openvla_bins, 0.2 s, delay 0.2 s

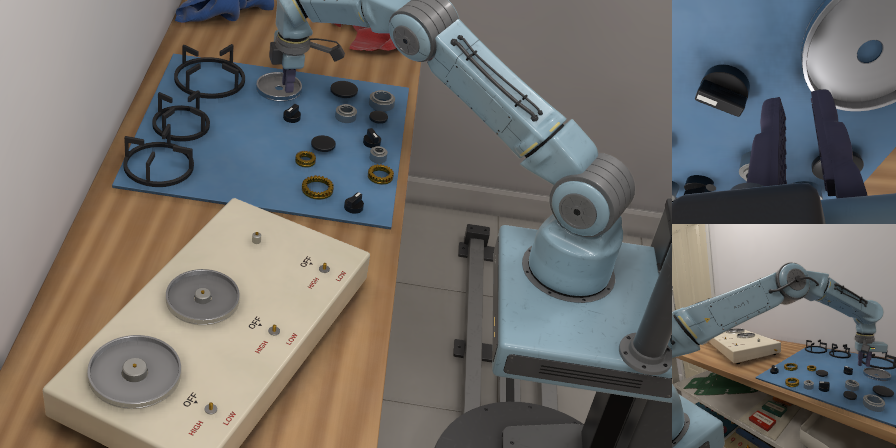R -96 -285 2197, -11 76 64, -24 -64 73, 17. Base. Camera 1252, 9 -76 -64

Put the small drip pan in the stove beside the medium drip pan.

128 128 129 128 128 128 60 128 128 128
